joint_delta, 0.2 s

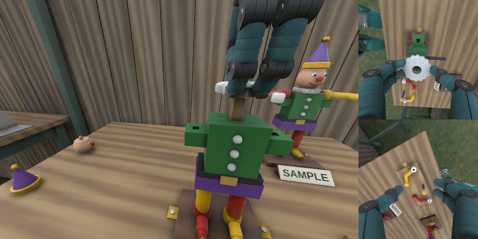R joints 95 105 -83 120 -76 81 41, 361 -398 1003, 1 1 -100, -99 13 -1, 59, tips 0 -39 145, 12 38 146, -12 38 146. L joints 117 50 -81 114 -68 82 103, 357 37 1050, -2 -2 -100, 97 26 -3, 46, tips 0 31 145, 12 -31 146, -12 -32 147. Torso joints 471. Base. Head 25 22. Camera 192 39 1059, 84 39 -38, 42 -91 0

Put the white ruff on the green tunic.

R500500500500500500500501t500500500i500500500m500500500 L494499496504492493502485t500489497i500509498m500510498 B500500500 E499500
